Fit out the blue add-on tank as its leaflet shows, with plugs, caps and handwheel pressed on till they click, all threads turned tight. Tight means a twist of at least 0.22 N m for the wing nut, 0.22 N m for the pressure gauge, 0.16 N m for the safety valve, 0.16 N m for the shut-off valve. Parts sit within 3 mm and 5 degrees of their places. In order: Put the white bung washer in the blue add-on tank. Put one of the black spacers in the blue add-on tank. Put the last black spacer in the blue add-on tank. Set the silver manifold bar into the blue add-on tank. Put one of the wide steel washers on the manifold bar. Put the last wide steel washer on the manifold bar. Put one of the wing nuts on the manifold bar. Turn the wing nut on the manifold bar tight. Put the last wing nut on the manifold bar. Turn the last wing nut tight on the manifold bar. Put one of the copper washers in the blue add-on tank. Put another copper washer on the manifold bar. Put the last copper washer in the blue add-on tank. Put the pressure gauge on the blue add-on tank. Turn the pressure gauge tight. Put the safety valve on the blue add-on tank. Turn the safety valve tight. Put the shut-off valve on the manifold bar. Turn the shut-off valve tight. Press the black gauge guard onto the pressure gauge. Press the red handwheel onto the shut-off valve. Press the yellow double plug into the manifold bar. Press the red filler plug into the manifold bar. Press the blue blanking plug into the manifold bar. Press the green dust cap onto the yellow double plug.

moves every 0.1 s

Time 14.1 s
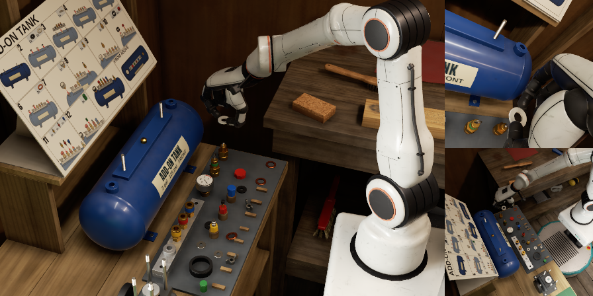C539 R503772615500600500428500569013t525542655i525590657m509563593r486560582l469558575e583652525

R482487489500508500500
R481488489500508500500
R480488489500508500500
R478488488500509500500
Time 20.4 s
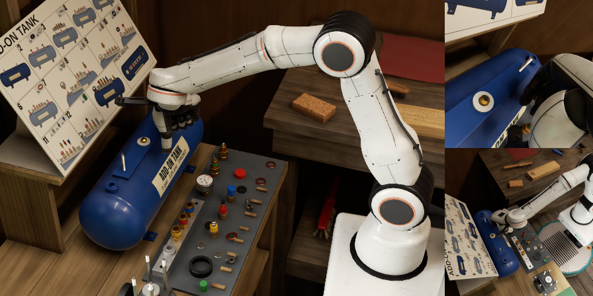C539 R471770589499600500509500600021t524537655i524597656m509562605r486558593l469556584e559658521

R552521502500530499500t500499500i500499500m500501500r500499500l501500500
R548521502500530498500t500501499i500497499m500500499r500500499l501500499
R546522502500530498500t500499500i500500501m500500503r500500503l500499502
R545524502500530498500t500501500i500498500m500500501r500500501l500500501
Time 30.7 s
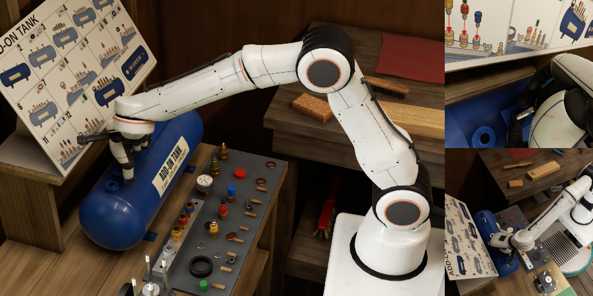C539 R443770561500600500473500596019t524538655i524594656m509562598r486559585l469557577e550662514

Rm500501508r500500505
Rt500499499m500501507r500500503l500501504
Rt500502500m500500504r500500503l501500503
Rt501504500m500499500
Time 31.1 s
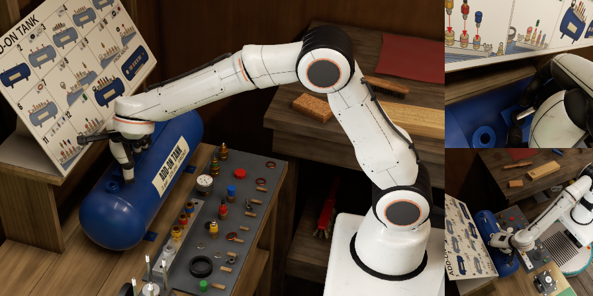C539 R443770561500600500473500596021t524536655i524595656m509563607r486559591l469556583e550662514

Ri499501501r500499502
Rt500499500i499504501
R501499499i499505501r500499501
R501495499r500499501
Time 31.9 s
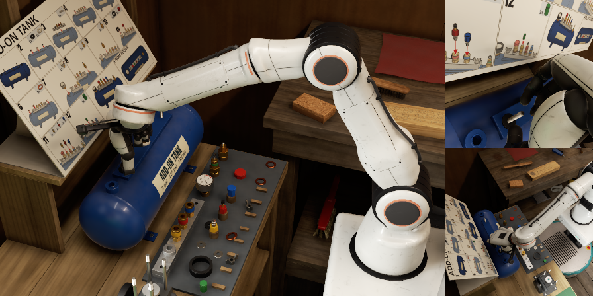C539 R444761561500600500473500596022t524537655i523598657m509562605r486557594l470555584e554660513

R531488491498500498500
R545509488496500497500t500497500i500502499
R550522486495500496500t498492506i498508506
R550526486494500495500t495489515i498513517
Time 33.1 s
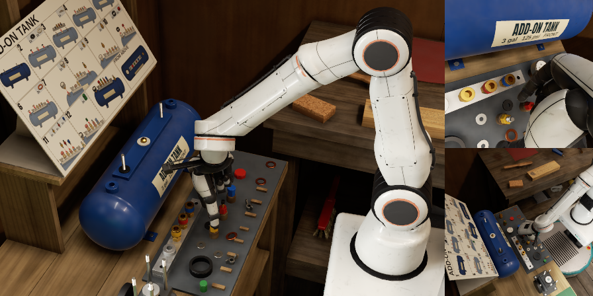C539 R496792547516596478475526593051t524517677i522616678m509562605r486557594l470555584e573652512

R507520497t498500500
R503514499499500499500
R502507499
hold
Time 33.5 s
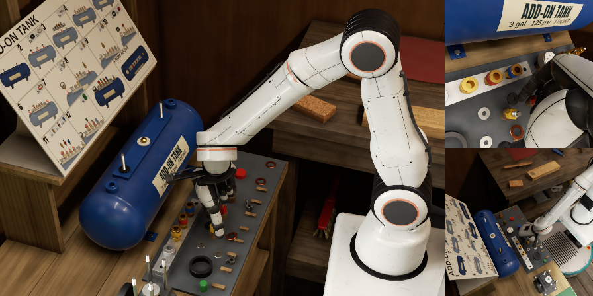C539 R498799546518595476475528593051t522517677i522616678m509562605r486557594l470555584e569653513

hold
hold
R500504499
R501508499
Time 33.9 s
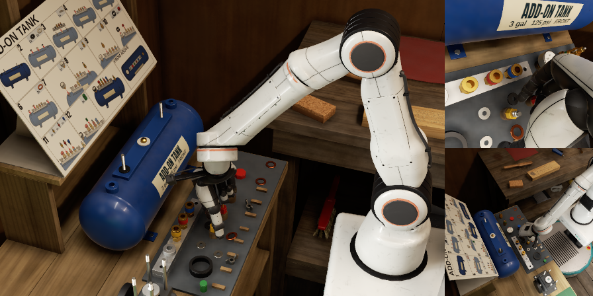C539 R498800546518595476475528593051t522517677i522616678m509562605r486557594l470555584e569653513

R501510500
R501510500
R501510499
R501508499
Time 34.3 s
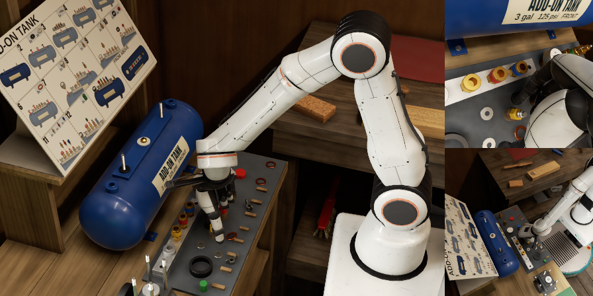C539 R498804547518595476475528593051t522517677i522616678m509562605r486557594l470555584e565655514

R504505499
R507502498502499500500
R511504496508492497500
R513505494513485494500
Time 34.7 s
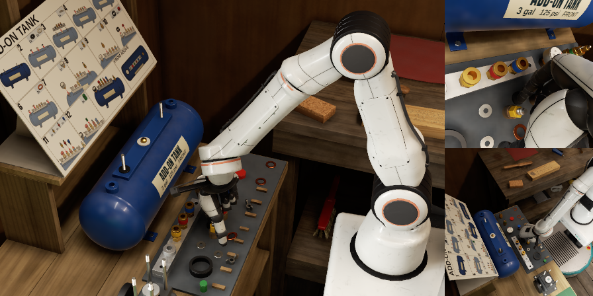C539 R500806547520596483470523593050t522517677i522615678m509562605r486557594l470555584e565655513

R511504494509489495500i499501500
R510502496503496498500
R509501498
R509501498
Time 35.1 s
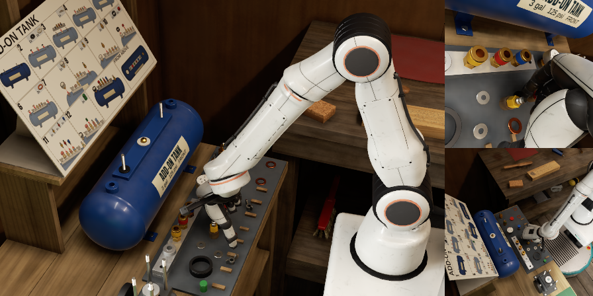C539 R504807546525596493462516591051t522517677i521617678m509562605r486557594l470555584e565654511

R509501498
R509501498
R506500499i500499499
R502498499
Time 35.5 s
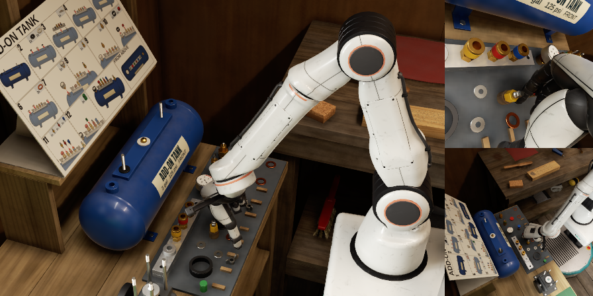C539 R507807546525596493462517591051t522517677i521616678m509562605r486557594l470555584e567654511

R500494499
R500489499
R501482499i500500501
R501478499
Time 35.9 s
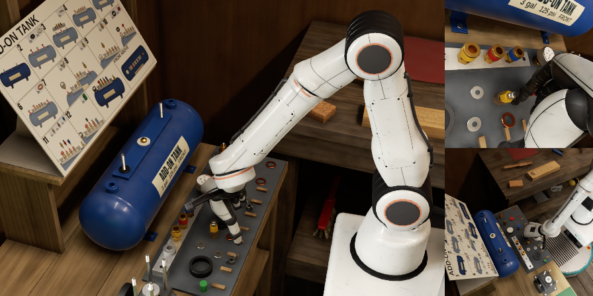C539 R507802546526596493462517591051t522517677i521616678m509562605r486557594l470555584e572652510

R501485499
hold
hold
hold
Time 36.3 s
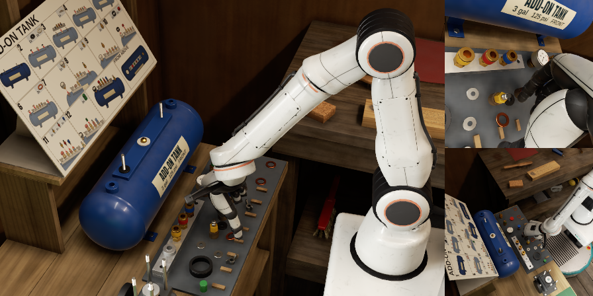C539 R507798546526596493462517591051t522517677i521616678m509562605r486557594l470555584e575651510

hold
hold
R500491499501506501500t500504499i500495495
R500481500501513502500t500508492i500489485
R501474502501520503500t501512483i502487480
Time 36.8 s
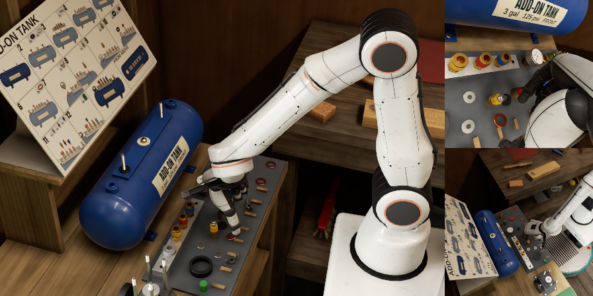C539 R507794546523597491471516594042t522521675i521609672m509562605r486557594l470555584e577651509

R501472504502526503500t500508485i502489484
R500473506503529503500i502492493
R499478508503529503500t501505492i501497498
R497488513503530502500t501505494i500497500
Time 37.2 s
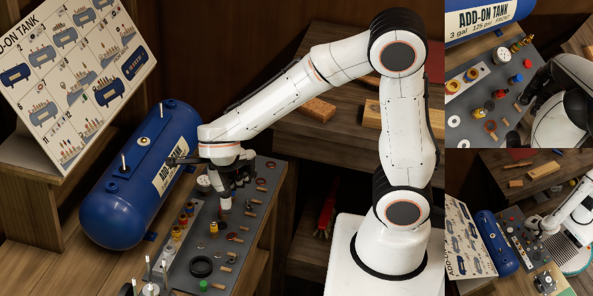C539 R506783549512598487511512599027t522531659i524597656m509562605r486557594l470555584e579650509

R496499515504530502500
R497510513504530501500t501502499
R499517510504529501500
R499521507505529501500t500502500
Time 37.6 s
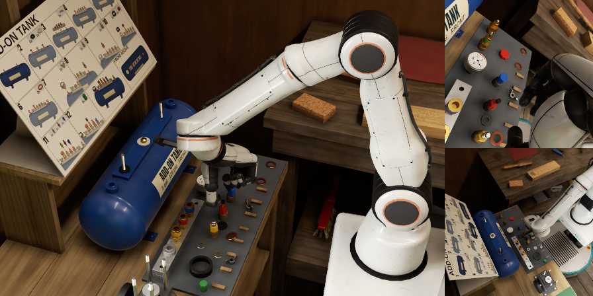C539 R504786555504599489554508583022t524535654i524595657m509561605r486557594l470555584e566654513

R499522504505529501500t500503500
R499524503505529500500
R500526502505528500500
R500525501504525500500
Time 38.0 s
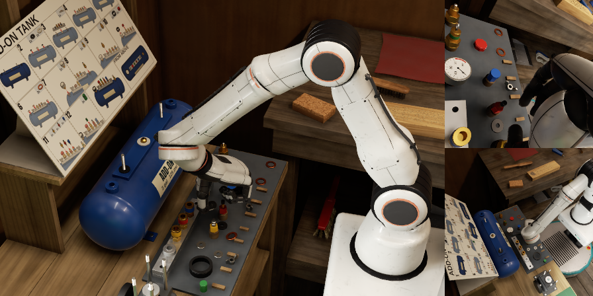C539 R503797557500600496586502552020t524538654i524595657m509561605r486557594l470555584e551662518

R501523500503521499500
R500518499502514499500
R501513499501508500500
R501505499500503501500
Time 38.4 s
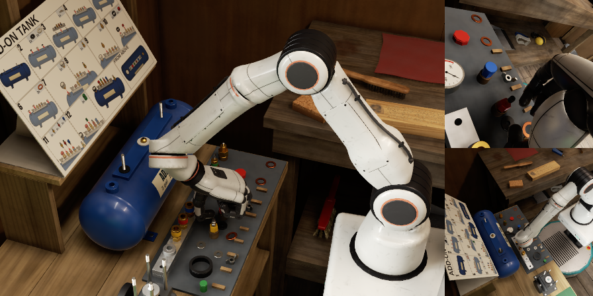C539 R503806557501600500596499529019t524538654i524595657m509561605r486557594l470555584e543668522

hold
hold
R500500499500500500500
R500501499
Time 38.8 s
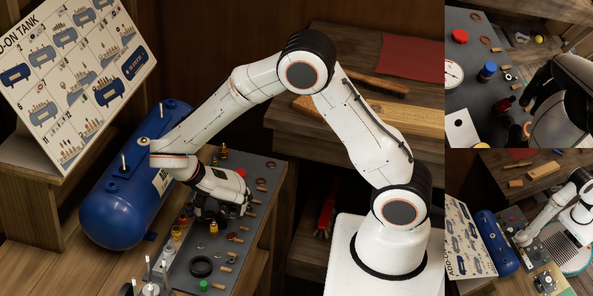C539 R503806557500600500596500529019t524538654i524595657m509561605r486557594l470555584e543668522

R501507498
R501514497
R501516497
R500513498t500502500i500497500
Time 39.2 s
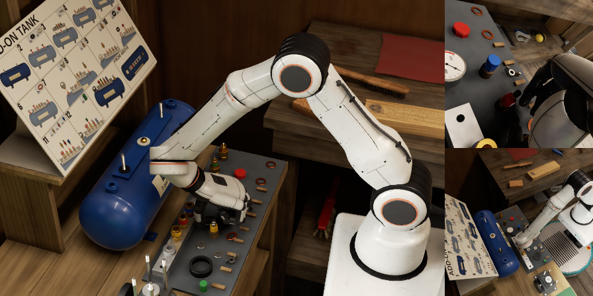C539 R503811557501600500596500529019t524538654i524595657m509561605r486557594l470555584e540671522

R501511499t501504500i501495500
R501509499i501495500
R501505499t501503500i501495500
Rt500502500i500495500
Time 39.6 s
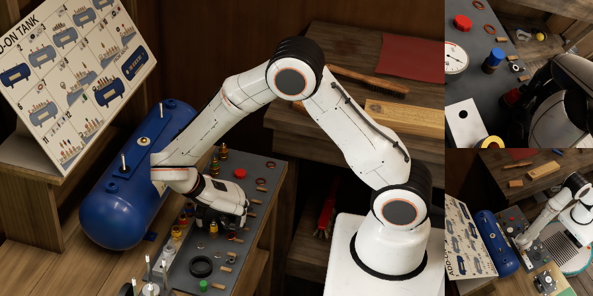C539 R503815557501600500596499528013t525542654i525591656m509561605r486557594l470555584e538673523

Rt500502500
Rt499503500i500495500
Rt500503500i501495500
Rt500504500
Rt500499500i500499500
Rt500501499i500498499m500500498r500500498l500501499
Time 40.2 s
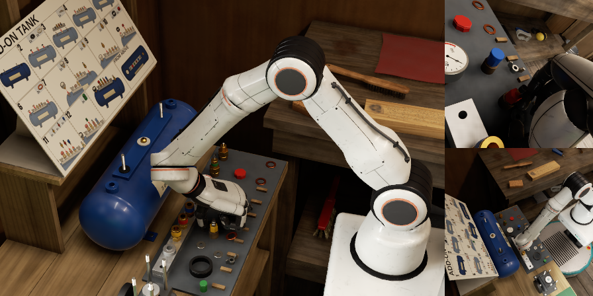C539 R503815557500600500596500528009t524544655i525587656m509561605r486557594l470555584e538672523

Rt500502498i500497498m500499495r500500496l501500496
Rt501503499i501496499r500500496l501501496
R500500499m500500495r500500496l501501496
R500496499m500500495r500500496l501501496
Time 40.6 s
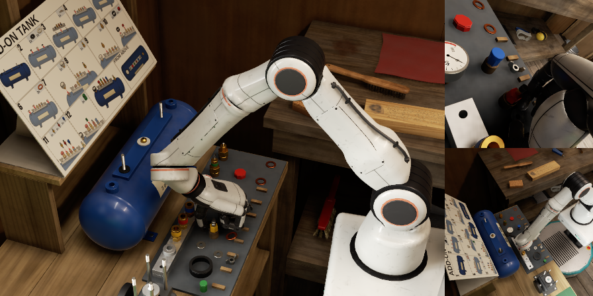C539 R503815557500600500596500529008t524544655i526586656m509561599r486557588l470556580e538673523

R500492500r500501496
R500488500500499500500t500504499m500500496r500501496l500501497
R500485500500498500500
R499480501500496500500i500496499m500501497r500501497l500501497
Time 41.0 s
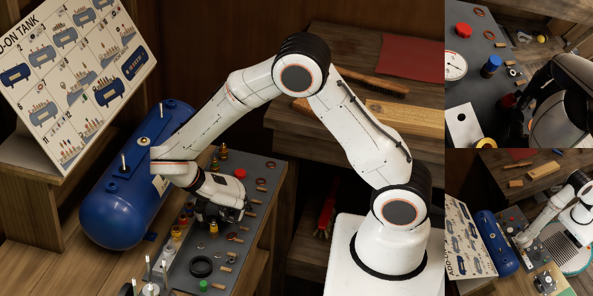C539 R503809557500600500595500531008t524545655i526586656m509561594r486558584l470558576e541670522

R498475503500494500500
R494466510500489500500t501504498m500502498r499502498l500501498
R489459517501484500500t501504499
R483455525501479500500i501496499m500501499
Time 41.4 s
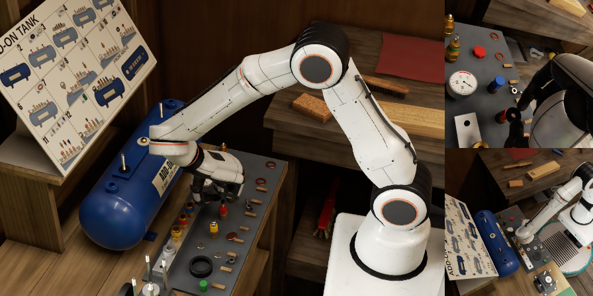C539 R499793563499600499587501550007t525546655i525585657m509563592r486559582l469559574e549664520

R480456530501476499500t500504499r500501499
R478458535501473499500
R475460538501471500500
R475464539501471500500
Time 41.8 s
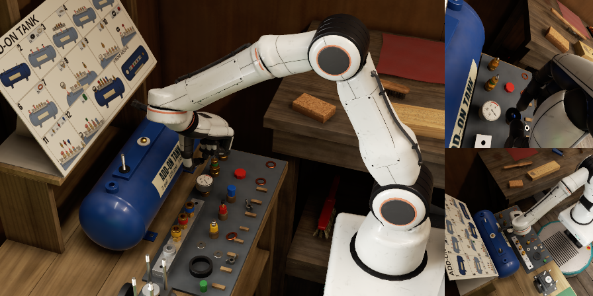C539 R488776579501600499559501581007t524546655i526585657m509563592r486560581l469559574e557659520

R474465541502470501500
R473467542502471501500
R472469542501472501500
R472472543501474501500
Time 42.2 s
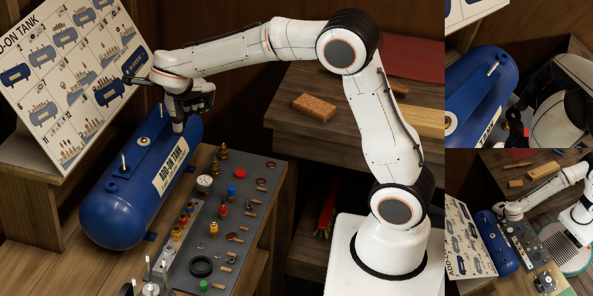C539 R476762598502600498519501598007t524546655i526585657m509563592r486560581l469559574e561658523

R473475543502477501500
R476479538502482502500
R480485532501487502500
R485493524501491502500
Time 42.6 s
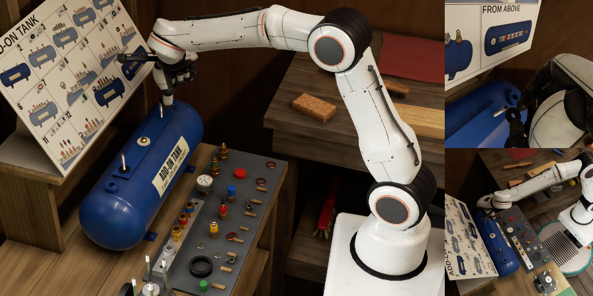C539 R466754614502600499494501600007t524546655i526585657m509563592r486560581l469559574e558660529

R489499517501494502500
R494500508
hold
hold
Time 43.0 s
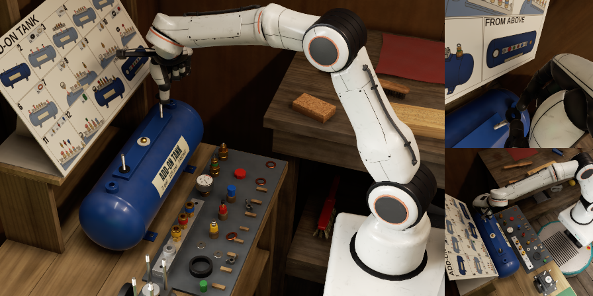C539 R464754618501600499490501600007t524546655i526585657m509563592r486560581l469559574e557662531

R501500498501500501500t500502499i500497498m500500502r500500502l501499502
Rm500499503r500499503l501499503
Rm500499503r500499503
Rm500500502r500499502l500499502
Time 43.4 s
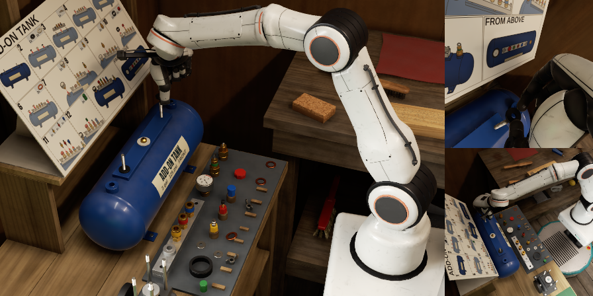C539 R464754618500600500490500599007t524545655i525585656m509562595r486559584l470558576e557662531

R501501497
R501502495
R500502495
R500502496
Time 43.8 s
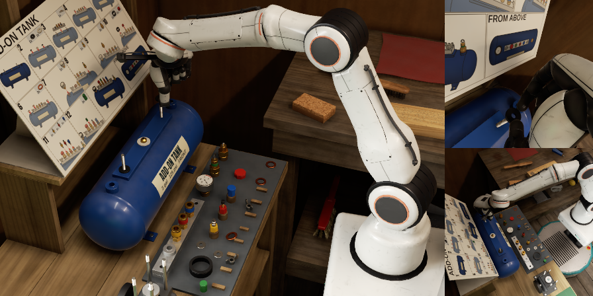C539 R464755616500600500490500600007t524545655i525585656m509563595r486559585l469557577e557662531

R501505498i500498499m500500501r500500501
R501506498
R501506499
R501505499
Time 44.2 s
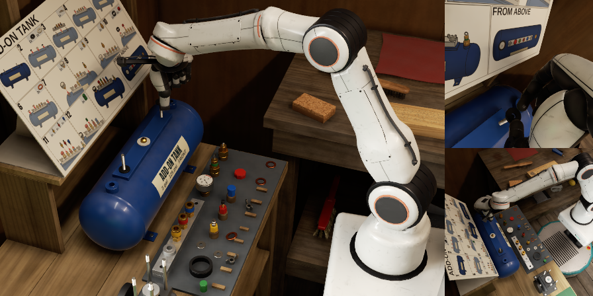C539 R464758616500600500490500600007t524545655i525585656m509562596r486559586l469557577e557662531

R501503499
hold
hold
R501504498
R501509498
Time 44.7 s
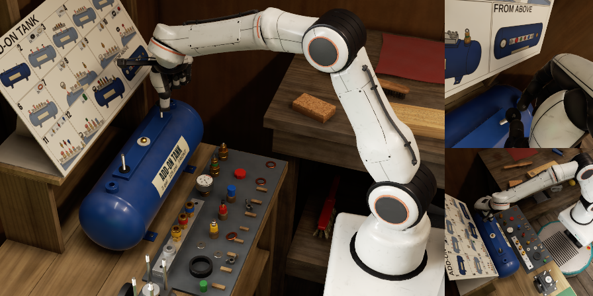C539 R464759616500600500490500600007t524545655i525585656m509562596r486559586l469557577e556662531

R501512499
R500511499
R501511499
R501510499
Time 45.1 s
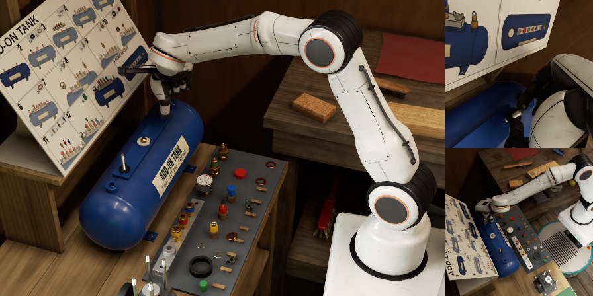C539 R464765616500600500490500600007t524545655i525585656m509562596r486559586l469557577e555663532

R501511499
R501510498
R501508498
R500506499
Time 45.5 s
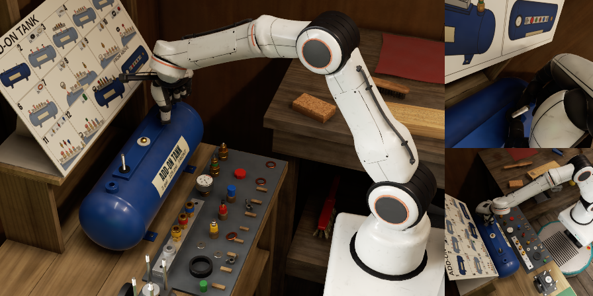C539 R464769616500600500490500600007t524545655i525585656m509562596r486559586l469557577e554664533

Rt500501500i500499500
R501500499t500499500i500501500
Rt500499500i500502500
Rt500497500i499503500
Rt500497500i499503500
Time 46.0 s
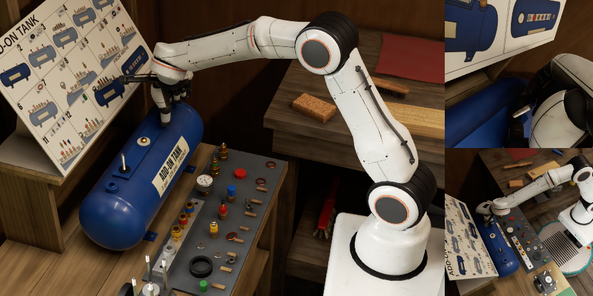C539 R464770616500600500490500600009t524544655i525586656m509563596r486559586l469557577e553664533

Rt500494500i499507500m500500501r500500501l500500501
Rt500497500i499508500m500499504r500500503l501499503
Ri499507500m500499507r500498504l501498504
Ri499505501m500500507r500498504l501498504
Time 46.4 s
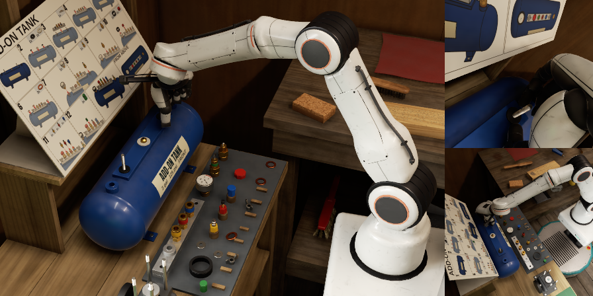C539 R464770616500600500490500600017t524539655i524594656m509562600r486558589l470556580e553664533

Rr500499504l500500503
Ri500501501l500500502
Rm500500501r500500502l500501502
hold
Ri500499500r500500501
Rt500498500i499502500
R501498498
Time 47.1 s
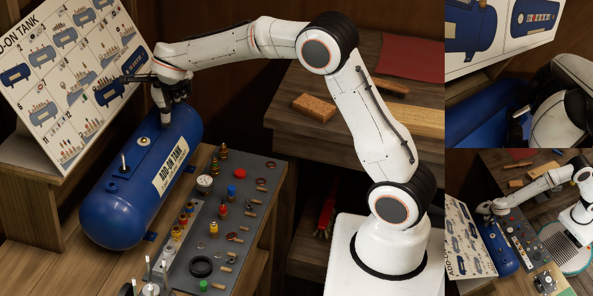C539 R464770616500600500490500600018t524539655i524596656m509562605r486557593l469556584e553664533

R501494498
R501484499i500499500
R501475499
R505470495
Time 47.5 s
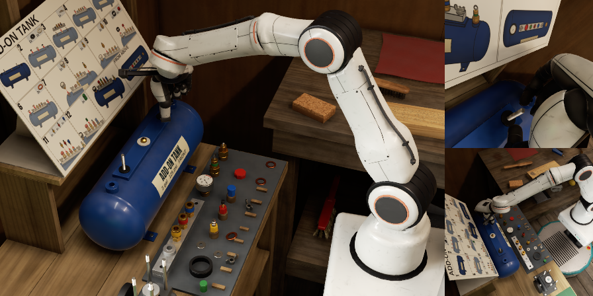C539 R464764616500600500490500600021t524537655i524597656m509562605r486557594l469556584e555663532

R508472490
R511485487
R511500487
R508505491
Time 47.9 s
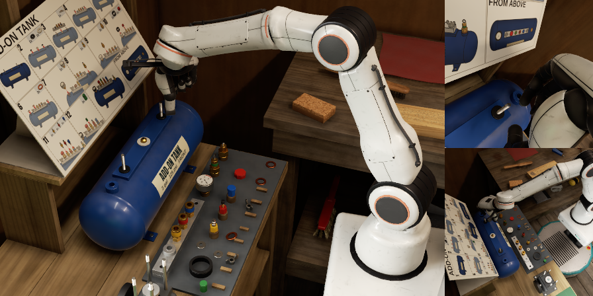C539 R468758612500600500490500600020t524537655i524596656m509562605r486557594l469556584e561659528

hold
hold
hold
Rt500499501i500502502m500500501
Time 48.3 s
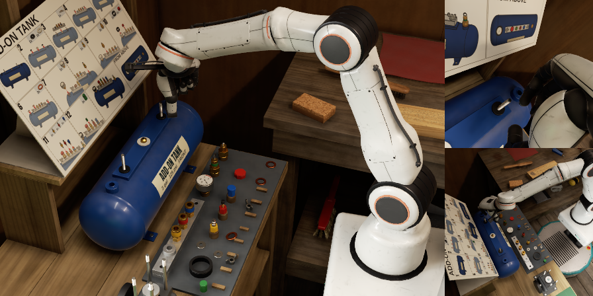C539 R468758611500600500490500600021t524537655i524596657m509562605r486557594l469556584e561659527

Rt501491511i500512514m499501517
Rt500473521i503532522m498516546
Rt501462520i508544517m498558566
Rt498461509i508532506m501575553
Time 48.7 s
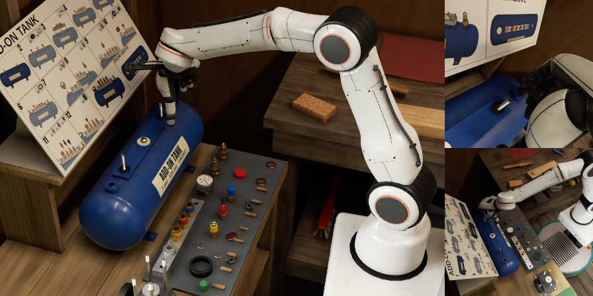C539 R468758611500600500490500600092t524504678i529639679m507597668r486557594l469556584e561659528

Rt498475500i507517498m502561523
Rt498488497i503506498m502535502
Rt499494498m501516499
hold
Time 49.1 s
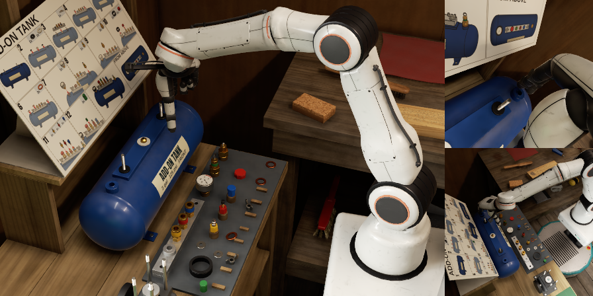C539 R468758611500600500490500600136t522485675i533645678m509648678r486557594l469556584e561659527

hold
hold
R502498496
R504496493t500509502i501500500m500497500
R506497489t500514502i501494500m500492500
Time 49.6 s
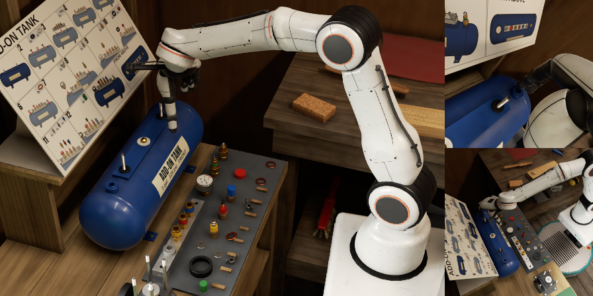C539 R469757609500600500490500600136t522489676i533643679m509648678r486557594l469556584e562658527

R507499485t500517501i500491500m500488500
R509500481t499512500i500492499m500488500
R510501479t499510500i500492499m500488500
R511503476t500512500i500490500m500488500
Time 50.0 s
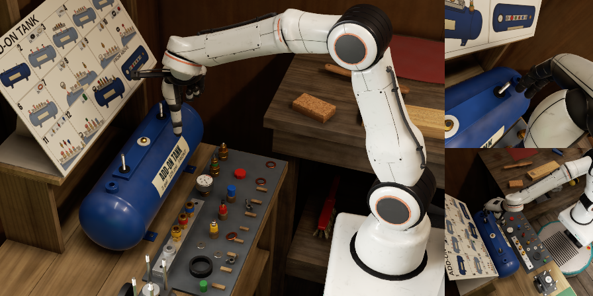C539 R473758601500600501490499599104t521506677i533631678m509632678r486557594l469556584e566655523

R512504474t500513500i500489500m500488500
R512505473499498499500t500511500i500489500m500488500
R512506474499496499500t500509500i500489500m500488500
R512507473500495500500t500509500i500489500m500488500
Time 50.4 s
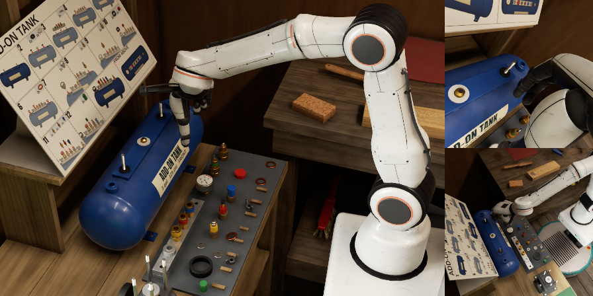C539 R478761590500600500486500599075t521520677i533617678m509616678r486557594l469556584e572653518

R511506473500494500500t500508500i500488500m500488500
R511507473499494500500t500508500i500488500m500488500
R511507473499493500500t500509500i500488500m500488500
R510508474499493499500t500509500i500487500m500488500
